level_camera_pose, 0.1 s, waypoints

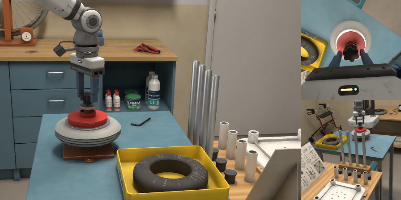R -175 359 1154, 0 100 1, -69 -1 73, 58. Base. Camera 534, 1 30 95, 100 -4 0
R456590539500600501431499573058 B500500500

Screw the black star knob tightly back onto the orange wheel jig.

R456590539501600500400501506058
